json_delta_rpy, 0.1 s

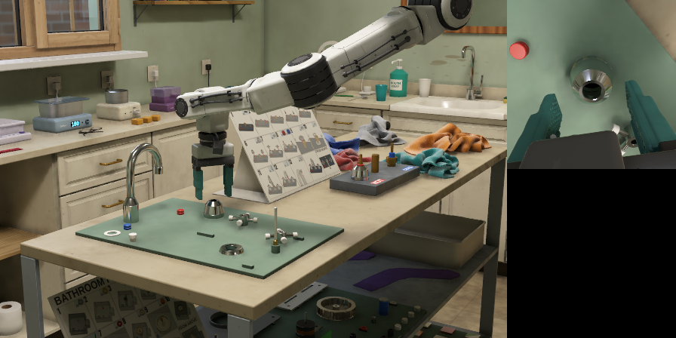R 851 60 71, 0 -1 -100, -78 -62 0, 65. Base. Camera 272 1689 529, 27 -94 -23, -96 -28 0

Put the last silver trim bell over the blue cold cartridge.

{"arm": {"position": {"x": 0.4, "y": -0.9, "z": -3.3}}}
